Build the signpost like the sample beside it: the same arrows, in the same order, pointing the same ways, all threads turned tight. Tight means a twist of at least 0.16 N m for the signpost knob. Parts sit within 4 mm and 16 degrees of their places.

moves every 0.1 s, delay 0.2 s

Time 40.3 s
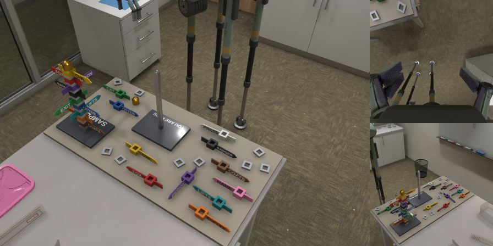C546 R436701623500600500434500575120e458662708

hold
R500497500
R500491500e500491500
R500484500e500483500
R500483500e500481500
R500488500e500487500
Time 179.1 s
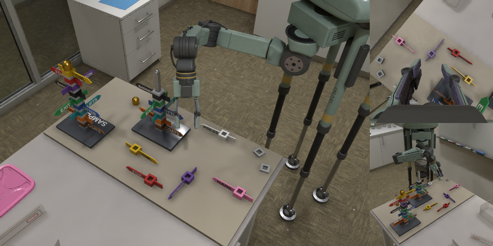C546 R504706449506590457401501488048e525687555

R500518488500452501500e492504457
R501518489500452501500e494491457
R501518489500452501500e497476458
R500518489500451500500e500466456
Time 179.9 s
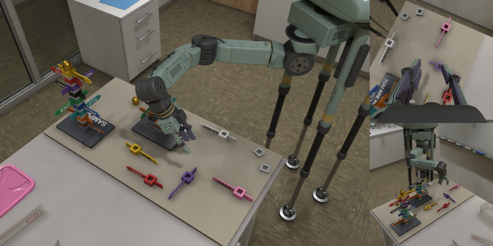C546 R504719440544589493483501402048e520681520

R498525486499453501500e511502453
R498530484500458501500e511511458
R499533483500466501500e509516465
R500530486500480501500e507513478
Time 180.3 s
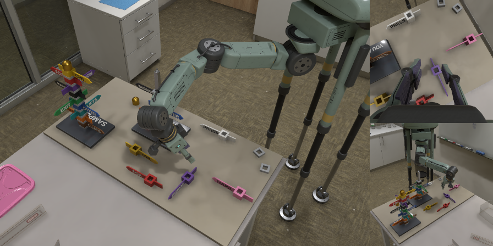C546 R503729434537590524554500416048e524676499

R500523490499490500500
R499512495
hold
R500501500
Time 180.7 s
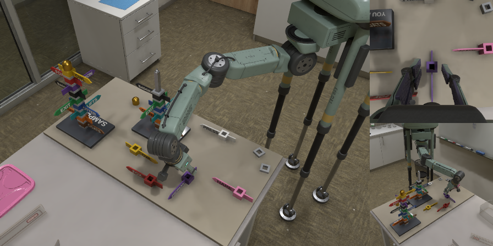C546 R503740429527590535579500439048e527681488

hold
hold
hold
hold
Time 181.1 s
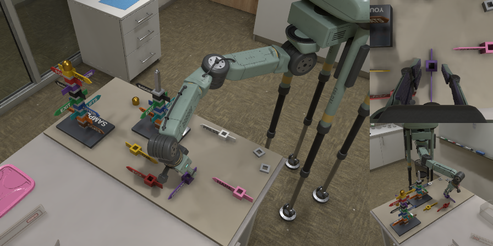C546 R503742428527590534579500439048e527682488

R500511500
R501521500
R501526500501500500500
R500522500
R500515500
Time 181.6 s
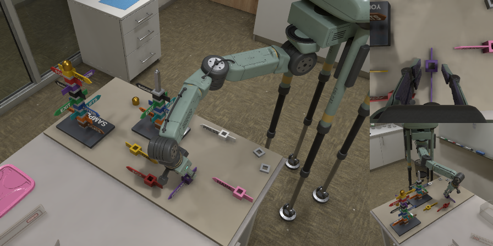C546 R503746428527590534579500439048e526684488

R500508500500501500476
R500503500
R500502500
hold
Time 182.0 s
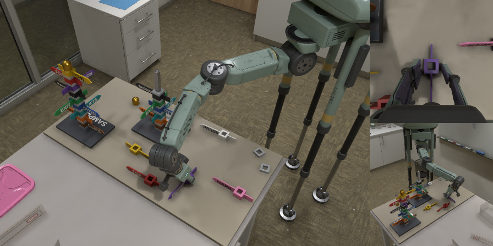C546 R503752428527590535579500439048e527688487

hold
hold
hold
hold
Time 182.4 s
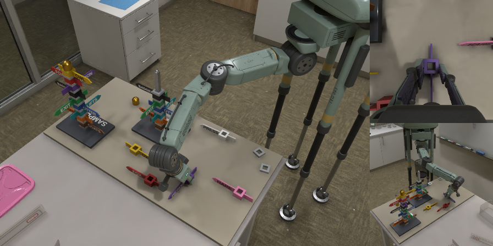C546 R503753428527590535579500438033e527688487

R500488502
R501475506e497483509
R502459512500503500500e495474517
R502449518500508500500e494470524
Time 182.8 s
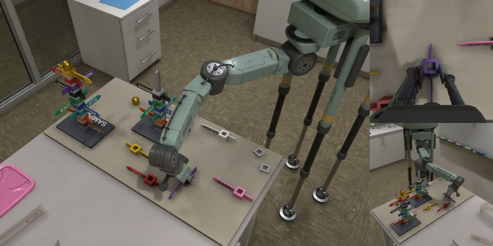C546 R503751429527590535579500438033e526688488

R502443523500516499500e493471532
R502442525500525499500e494472537
R502444525501534499500e495473541
R501448524501539499500e498475544
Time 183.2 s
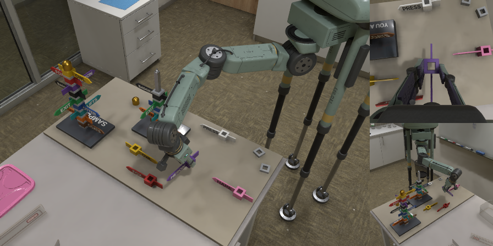C546 R504732435530590531572500430033e524676498

R500451523500543499500e500475549
R500453523500545499500e504474553
R499455523500544499500e508475554
R498456524500544499500e509482555
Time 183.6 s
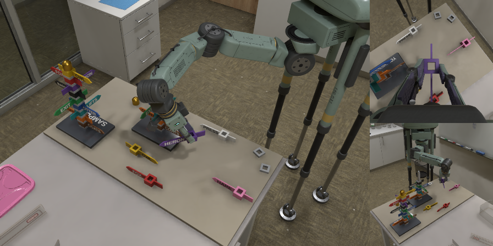C546 R505711445542590512527500404033e523665516

R497457525500544500500e509493554
R495457527500545500500e510499554
R492460528500544499500e512501549
R490461530500545499500e515499547
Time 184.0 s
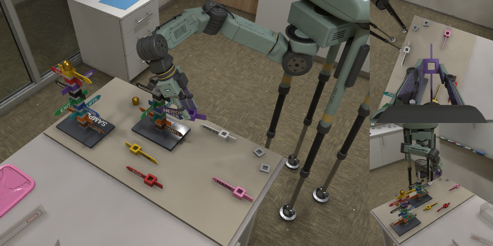C546 R504693455541590485465500406033e527657539

R486466532500543499500e517499542
R481468534500544500500e521493540
R475475536500544500500e520496536
R470482537500544500500e519497531
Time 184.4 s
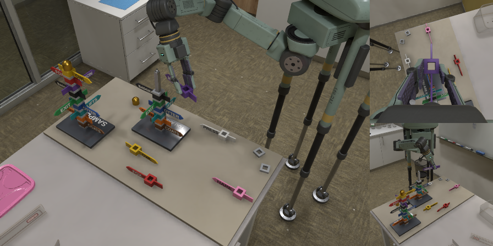C546 R501677467524590464417500444033e533657558

R465490536500544499500e514503525
R461494537500544500500e513501520
R457497537500539500500e507504513
R454499538500534500500
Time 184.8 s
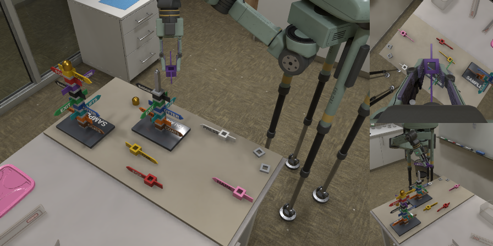C546 R491669480501590456400500496033e541656571

R453501537500526500500
R458502533501517501500
R466502526501509501500
R475502518e496499494
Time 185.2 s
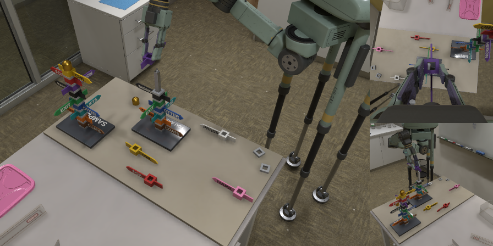C546 R471668498478590461413501550033e543657574

R486501509
R495500503500500500500
hold
hold
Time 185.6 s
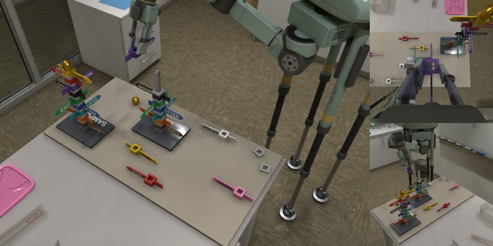C546 R460669506475590464418500557033e542657572

hold
B497505500
B491514500
B485525500
B481532500
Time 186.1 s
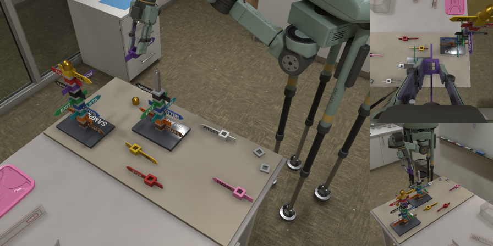C546 R461669506475590464418500557033e542657572

B479535500
B480533500
B484526500
B490517500
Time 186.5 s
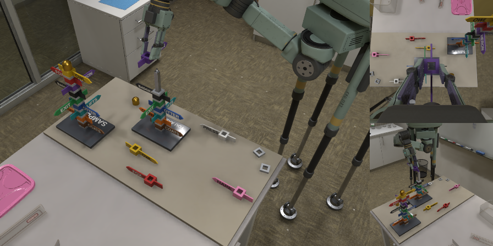C546 R474668497475590464418500557033e553657564

B496507501
hold
hold
hold
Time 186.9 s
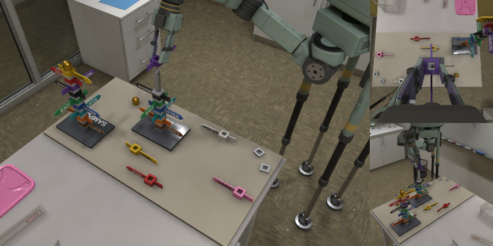C546 R480668492475590464418500557033e561657559

hold
hold
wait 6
R500497500
hold
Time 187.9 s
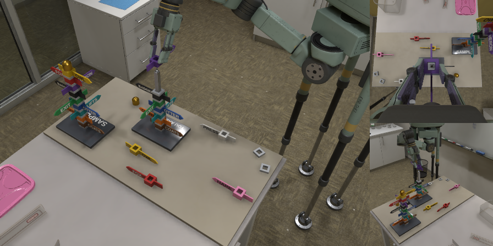C546 R480669493475590464418500557033e561657559

hold
hold
R500505501
R499511501
R499516501
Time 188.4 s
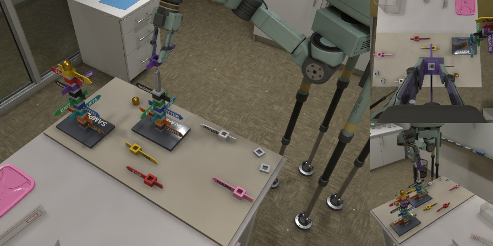C546 R480668493475590464418500557033e561656559

R499516500
R500515500
R501515500
R500517500e502507507
